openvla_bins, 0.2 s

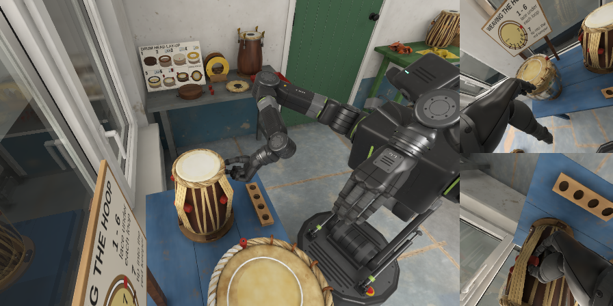R -21 52 850, -100 5 1, 4 72 69, 9, tips 15 30 124, 15 63 125, 6 44 64, -10 42 57, -21 41 52. L 279 101 527, 2 74 67, 84 -37 39, 96, tips 15 12 123, 21 -106 124, 4 -106 125, -13 -107 122, -28 -104 102. Base. Camera 802, -2 -74 -67

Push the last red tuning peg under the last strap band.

128 129 130 128 128 128 0 128 128 128 128 128 128 128 128 128 128 128 128 128 128 128 128 128 128 128 128 128 255 128 128 128 128 128 128 128 128 128 128 128 128 128 128 128 128 128 128
